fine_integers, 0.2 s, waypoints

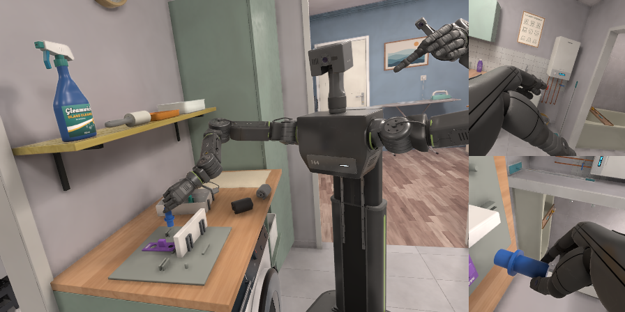R 655 -308 170, 42 -69 -59, 85 52 0, 10, tips 13 21 105, 13 52 106, 6 37 57, -8 35 50, -18 34 45. L 412 329 543, 74 -54 -40, -67 -66 -34, 81, tips 13 10 103, 18 -89 104, 3 -89 105, -11 -90 102, -24 -88 86. Base. Camera 1039 483 521, -65 -72 -23, -72 69 -12
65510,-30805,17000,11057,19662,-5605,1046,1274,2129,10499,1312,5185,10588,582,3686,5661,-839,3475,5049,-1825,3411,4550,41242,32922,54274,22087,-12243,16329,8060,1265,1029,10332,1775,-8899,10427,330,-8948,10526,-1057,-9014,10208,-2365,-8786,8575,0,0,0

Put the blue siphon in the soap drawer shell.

59436,-41791,16942,12185,19135,-6178,0,1347,2845,10313,1367,4568,10430,578,3683,5646,-855,3406,5114,-1798,3410,4539,41268,33000,54252,22096,-12241,16341,8060,1265,1028,10332,1776,-8898,10428,330,-8947,10526,-1057,-9014,10208,-2366,-8786,8575,15,8,2
